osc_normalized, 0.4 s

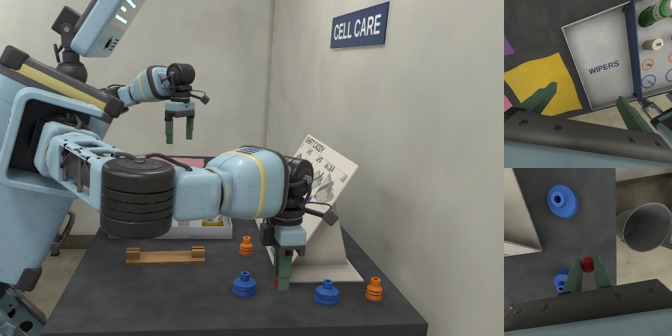R 426 -488 58, 0 0 -100, -25 -97 0, 20. L 469 268 207, 0 -1 -100, -77 -64 1, 110. Base. Camera -8 -1172 462, 45 86 -22, 89 -45 5

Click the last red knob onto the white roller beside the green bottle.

[-0.126, 0.365, 0.225, 0.000, 0.000, 0.000, 0.99, 0.000, 0.000, 0.000, 0.000, 0.000, 0.000, -1.00, 0.000, 0.000, 0.000]
